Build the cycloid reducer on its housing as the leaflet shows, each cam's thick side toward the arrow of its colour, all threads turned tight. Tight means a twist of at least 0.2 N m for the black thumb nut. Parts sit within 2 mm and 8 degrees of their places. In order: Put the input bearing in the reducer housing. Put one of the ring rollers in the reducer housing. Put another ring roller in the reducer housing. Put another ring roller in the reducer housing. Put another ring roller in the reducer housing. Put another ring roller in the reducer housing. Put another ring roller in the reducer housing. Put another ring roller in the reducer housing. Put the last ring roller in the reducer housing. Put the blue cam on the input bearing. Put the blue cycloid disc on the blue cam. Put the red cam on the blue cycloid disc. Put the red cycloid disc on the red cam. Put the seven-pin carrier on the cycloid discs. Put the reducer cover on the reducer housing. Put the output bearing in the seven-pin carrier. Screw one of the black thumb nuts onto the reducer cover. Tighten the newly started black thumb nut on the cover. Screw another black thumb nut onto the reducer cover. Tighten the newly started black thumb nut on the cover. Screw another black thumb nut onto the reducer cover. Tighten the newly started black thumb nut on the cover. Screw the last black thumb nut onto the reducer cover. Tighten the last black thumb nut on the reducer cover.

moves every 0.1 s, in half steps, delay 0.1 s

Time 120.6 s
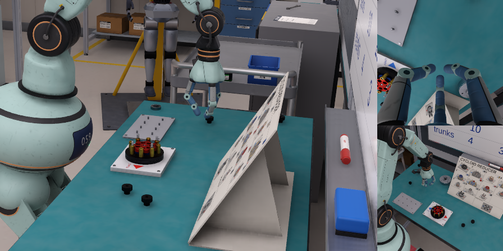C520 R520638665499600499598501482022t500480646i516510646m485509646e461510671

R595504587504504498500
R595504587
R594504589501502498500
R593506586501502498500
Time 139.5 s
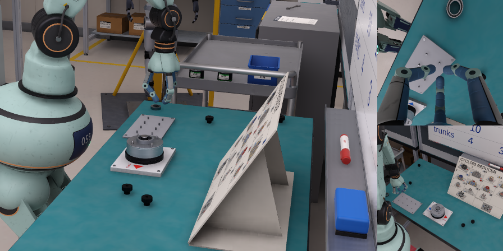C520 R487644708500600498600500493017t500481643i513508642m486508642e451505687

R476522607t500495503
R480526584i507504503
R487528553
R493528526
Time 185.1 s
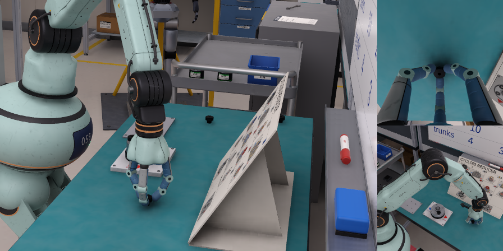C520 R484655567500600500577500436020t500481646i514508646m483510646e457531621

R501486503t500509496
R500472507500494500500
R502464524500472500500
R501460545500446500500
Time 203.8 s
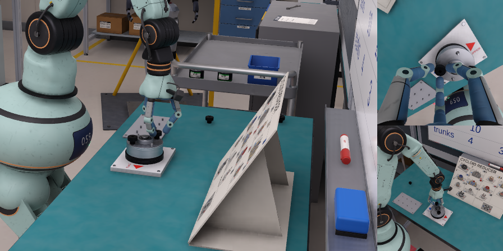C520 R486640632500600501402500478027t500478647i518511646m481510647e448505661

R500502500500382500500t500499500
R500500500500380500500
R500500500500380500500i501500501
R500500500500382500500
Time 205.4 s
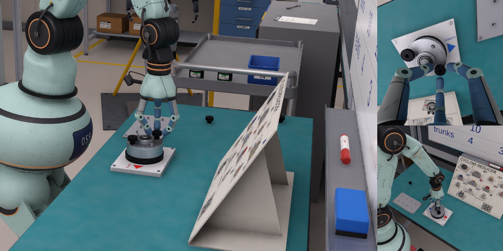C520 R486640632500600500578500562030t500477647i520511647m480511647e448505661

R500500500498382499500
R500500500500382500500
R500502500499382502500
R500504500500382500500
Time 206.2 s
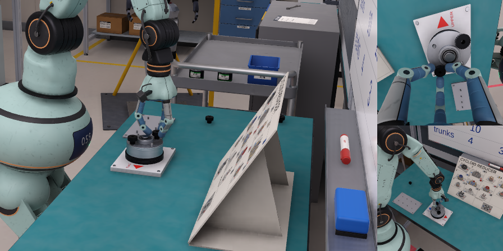C520 R486641632500600500440500580023t500480647i517510647m483510647e449505661

Rt500505497i492495496m507496496
Rt500511495i486492492m514492492
Rt500515494i481489489m518490489
Rt500514494i482490490
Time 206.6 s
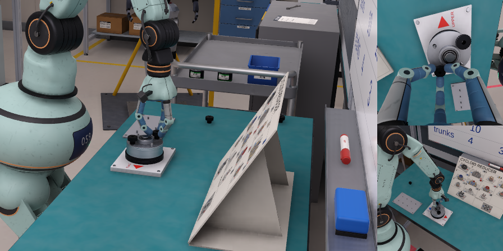C520 R486641632500600500440500580020t500482646i516509646m485509646e449506661

R500500500500508500500
R500500500500550500500
R500502500500594500500m517489490
R500502500500614500500
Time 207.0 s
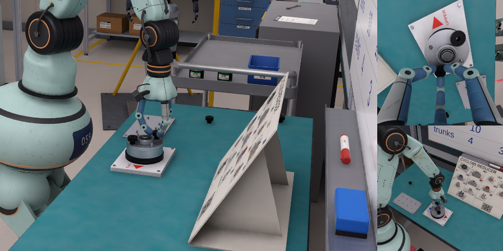C520 R486641632500600500463500593019t500483646i516508646m486510646e449506661

R500500500500618500500
R500500500500618500500
R500500500500620500500
R500500500500618500500i481492490m515488490
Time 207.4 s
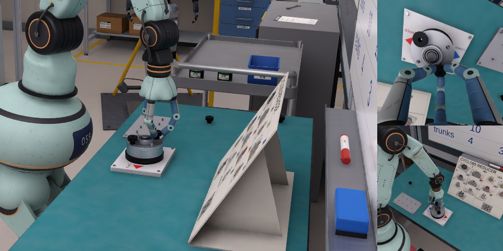C520 R486641632500600500558500581019t500483646i516507646m486510646e449506661

R500500500500620500500
R500500500500618500500
R500500500500616500500
R500500500501620498500
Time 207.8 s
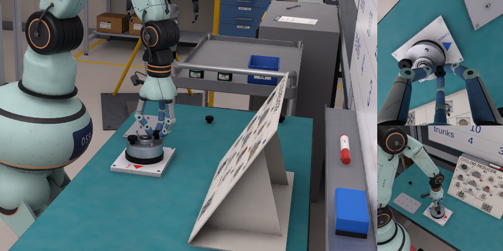C520 R486641632500600499600501506019t500483646i516508646m485510646e449506661

R500500500501620498500
R500500500500618500500
R500500500500618500500i481493490m515487490
R500500500500618500500
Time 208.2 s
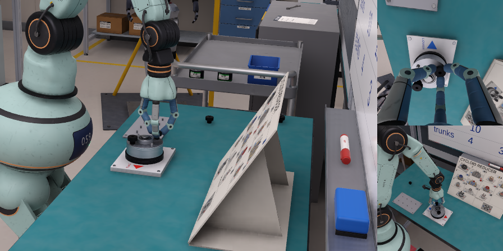C520 R486641632500600500575500433019t500483646i515508646m485509646e449506661

R500500500500620500500
R500500500500620500500
R500500500501618498500
R500500500501618498500
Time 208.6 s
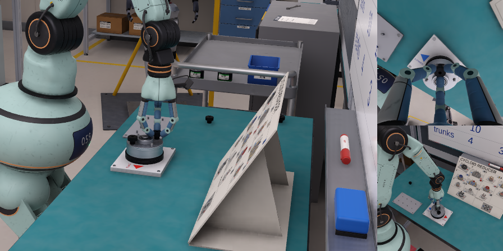C520 R486641632499600500494500400019t500482646i515508646m485509646e450506661

R500500500500620500500
R500500500500618500500
R500500500500620500500
R500500500500620500500
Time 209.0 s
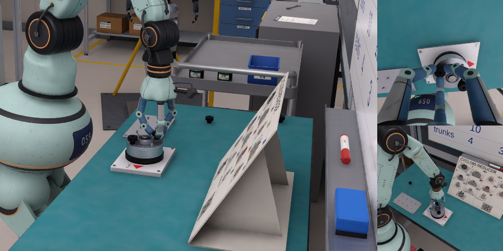C520 R486641632500600500418500442019t500482646i515508646m485509646e449506661

R500500500500620500500t500510496i486494493m512491493
R500498500500618500500t500503499i495498498m504497498
R500496500500602500500t500499500i500502500m499500500
R502494501500518500500t500497500i502503500m497501500
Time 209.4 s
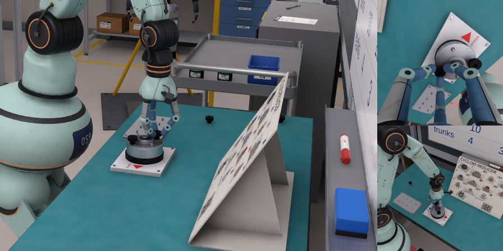C520 R486641632500600500404500527020t500482647i516508646m484510647e449506661

R500492500500430500500t500496500i503503500m497501500
R500494500500390500500
R500498500500384500500t500499500i502501500
R500500500500382500500t500499500m499501500
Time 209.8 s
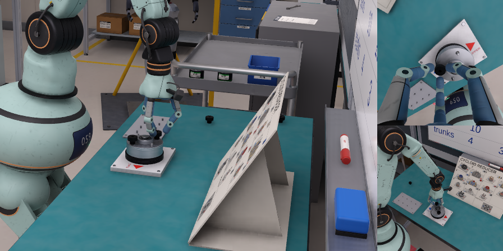C520 R486640632500600500402500478028t500478647i519511647m481511647e448505661

R500502500500380500500m499501500
R500500500500382500500
R500500500500382500500i501500500
R500500500500382500500
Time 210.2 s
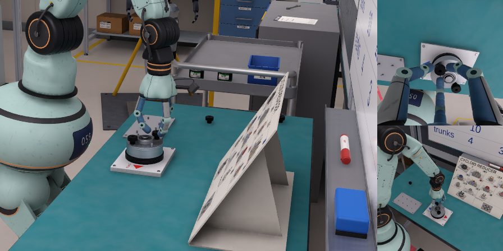C520 R486640632500600500456500410029t500477647i520511647m480512647e448505661

R500500500500380500500
R500500500500382500500
R500500500500382500500
R500500500500382500500
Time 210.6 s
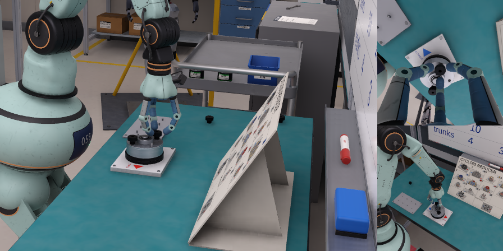C520 R486640632500600500553500415030t500477647i520511647m480512647e448505661

R500500500500382500500
R500500500500382500500
R500500500500380500500
R500500500500380500500
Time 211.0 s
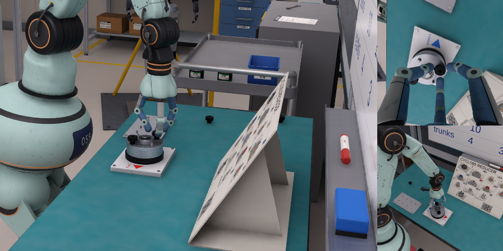C520 R486640632500600500597500478030t500477647i520511647m480512647e448505661

R500500500500382500500
R500500500500380500500
R500500500498382499500
R500500500498384499500
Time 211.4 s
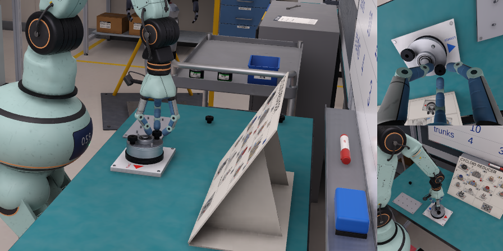C520 R486640632500600500571500570030t500477647i520511647m480512647e448505662

R500500500499380502500
R500500500499380502500
R500500500500382500500
R500500500500380500500
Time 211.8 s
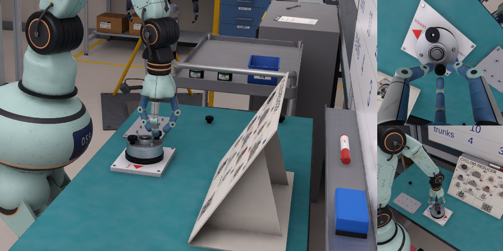C520 R486640632500600500501500600030t500477647i520511647m480512647e448505662

R500500500500388500500t500505500i495498500m504497500
R500502500500432500500
Rt500505500i495498500m505497500
R500500500500496500500t500505500i495497500m505498500
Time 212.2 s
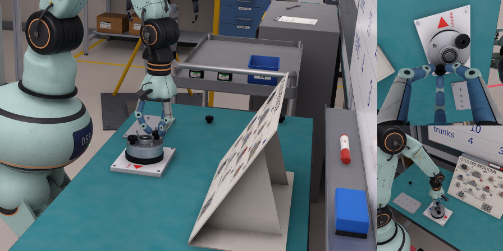C520 R486640632500600500440500580021t500482647i516510647m483509647e448505661

Rt500501499i498499499m502499499
Rt500506497i492495496m508496496
Rt500511494i486491491m514492491
Rt500509496i487492493m513493493
Rt500503499i494497497m505497498
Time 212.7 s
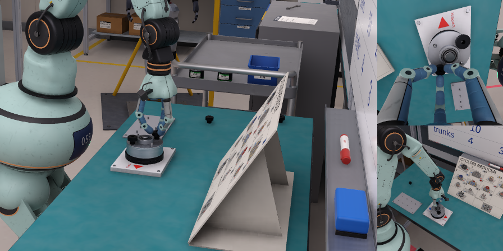C520 R486640632500600500440500580015t500485645i514508646m486508645e448505661

Ri495498498m505498498
Rt500501499i494497497m506497497
Rt500502499i493496497m507496497
Rt500503499i492496496m508496496
R501504498500508500500t500504498i491495495m509495495
R501504498500548500500t500505498i490495495m510495495
R500504500500590500500t500506497i489494494m511494494
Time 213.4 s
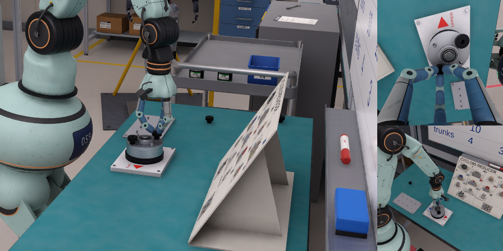C520 R486639632500600500442500581010t500488644i512507645m488507645e448505662

R500504500500612500500t500507497i488493493m512493493
R500504500500616500500i487493492m513493492
R500506500500614500500t500508496i486492492m514492492
R500506500500614500500t500509496i485492491m515492491
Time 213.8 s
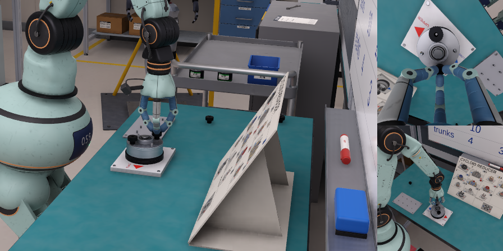C520 R486639632500600500513500599010t500488644i512506645m488507645e448505662

R500506500500616500500t500510495i484491490m516491490
R498508499500614500500t500511494i483491489m517491489
R498508499500616500500i482490489m518490489
R498508499502614501500t500512494i481489488m519489488
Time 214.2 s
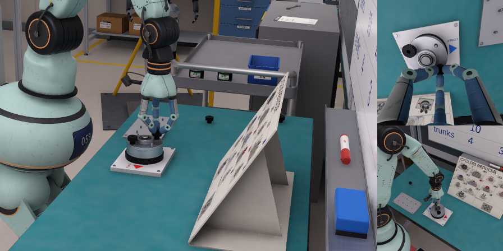C520 R486639632500600499583500555010t500488644i512507645m488507645e448505662

R498508499502616501500t500513493i480489487m520489487
R498508499500616500500t500514492i479488486m521488486
R499508502500614500500i478488485m522488485
R499508502500612500500t500515491i477487484m523487484
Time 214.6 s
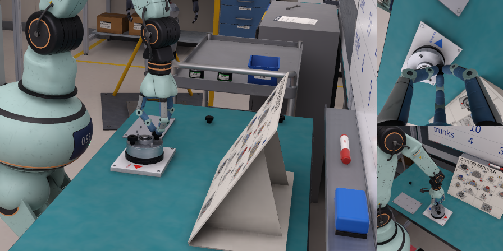C520 R486639632500600500596500473010t500488644i512507645m488507645e448505662

R497508501500614500500
R499508502500610500500t500517490i476486482m525486482
R499508502500582500500i475486481m525486481
R499508502500556500500t500518489i474485480m526485480
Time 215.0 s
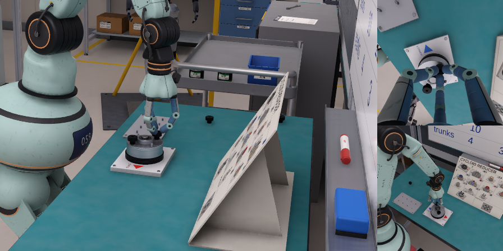C520 R486640632500600499545500410010t500488644i512507645m488507645e448505662

R499508502502544501500
R499508502503540499500t500519488i472484478m528484478
R499506502500542500500
R499506502500542500500
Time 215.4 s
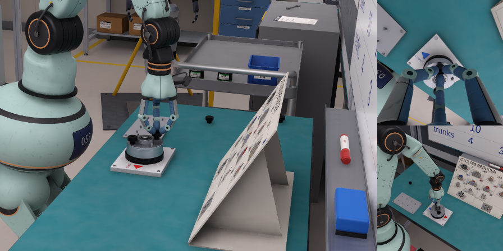C520 R486640632500600500510500400010t500488644i512506645m488507645e448505661

R499508502500540500500
R499508502500538500500
R501506503502530501500
R502508501502522501500
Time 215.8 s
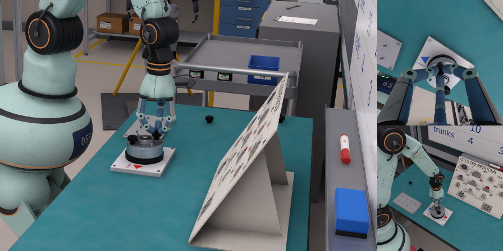C520 R486640632500600500481500402010t500488644i513506645m489507645e448505662

R502508501500518500500
R502508501500516500500
R502500501500494500500
hold
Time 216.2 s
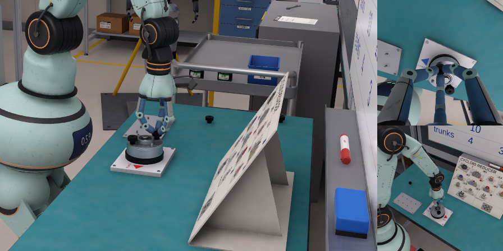C520 R486640632500600500469500405010t500488644i513506645m489507645e448505662

R500500500502498501500
hold
hold
Rt500518489i474486480m525486480
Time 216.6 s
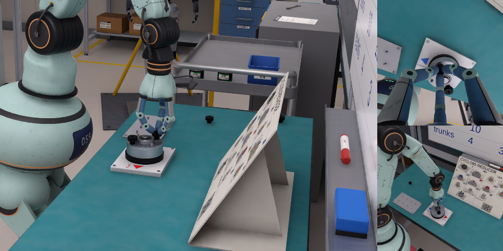C520 R486639632500600500473500404010t500488644i513506645m488507645e448505662

Rt500508495i485493490m514492490
Rt500494501i501502499m498501499
Rt500488503i508506502m491505502
Rt500486503i510507502m490506502
Rt500489502i508505502
Rt500497501i503502501m497502501
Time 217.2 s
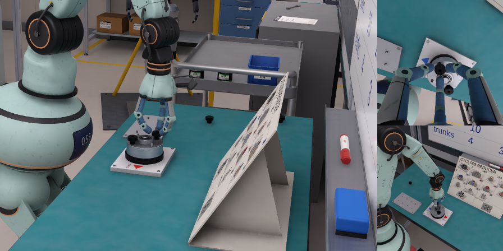C520 R486639632500600500473500404030t500476647i520511646m480511646e448505662

Rt500501500
R502494504
R507480511
R516476531500490500500
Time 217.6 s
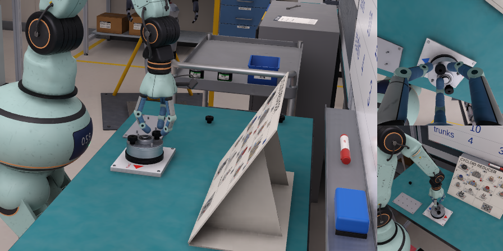C520 R487638632500600500473500404033t500475647i521512647m479512647e448505662

R530484562500468500500
R547498593500442500500
R557510611500422500500
R561516620500410500500
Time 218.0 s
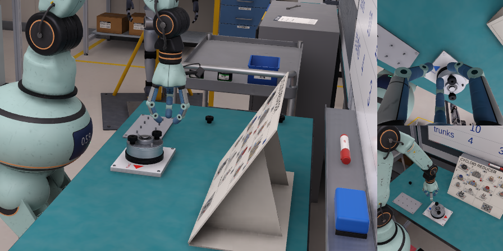C520 R494636647499600499503499400033t500475647i521512647m479512647e447503667

R561516623503406499500
R561518623503406499500
R561518620503408499500
R560518622503406499500
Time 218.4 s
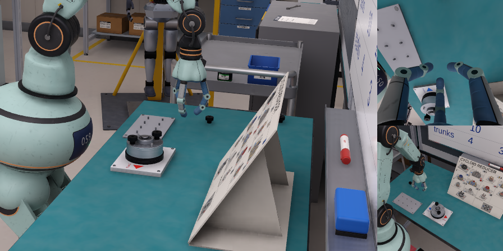C520 R508640674500600499567499425033t500475647i521512647m479512647e455507674

R560520622503406499500
R555522610503408499500
R548524594503406499500
R535528570503416499500
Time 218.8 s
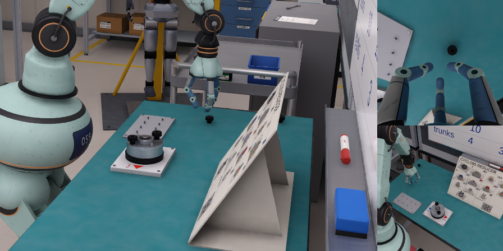C520 R520644698500600499599500486033t500475647i521512647m479512647e466513684

R520530540503442499500
R509524517503466499500
R502512504501486498500
hold
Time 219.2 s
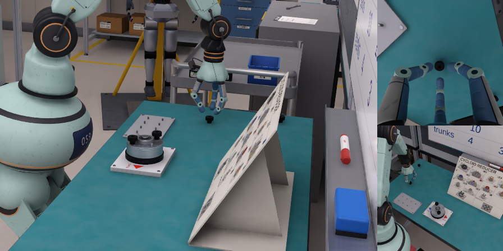C520 R524649706500600500597500525033t500475647i521512647m479512647e472519689

hold
R500500500
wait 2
R498508499
R498516499
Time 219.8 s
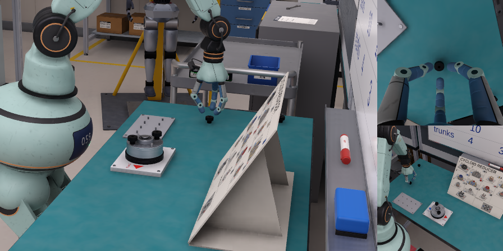C520 R524649706500600500597500525033t500475647i521512647m479512647e473519689

R498522499
R500524500t500505500i495497500m505497500
R500520500
R500514500t500505500i495497500m505497500
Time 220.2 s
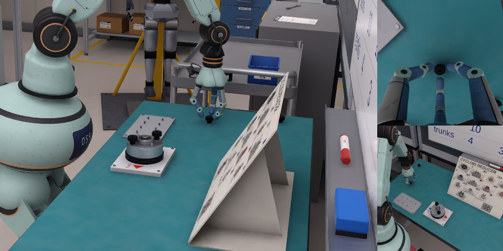C520 R524654706500600500597500525028t500478647i519511647m481511647e476521690

R500508500t500505500i495497500m505497500
R500504500t500505500i495497500m501499500
Rt500502499i498498499m503498499
Rt500507497i491495495m510495495
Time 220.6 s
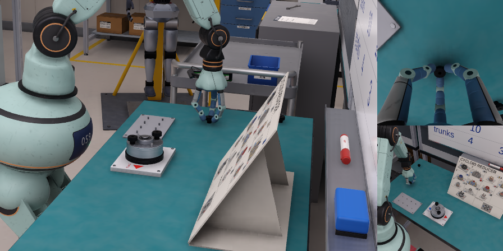C520 R524655706500600500597500525021t500481648i515509648m483510648e476522690

Rt500512494i485491491m516491491
Rt500511495i487493492m514492492
R498498499
R496482495i488493493m513492493
R491464488500496500500
R477456468500482500500
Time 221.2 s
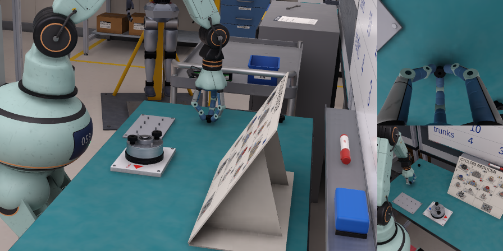C520 R523654706500600500597500525019t500482647i515508646m485509647e475521690

R462456442500466500500
R444464418500448500500t500511495i487493493m514492493
R434470404499434502500t500512494i485492492m516491491
R429476397499430502500t500514493i483491491m517490490
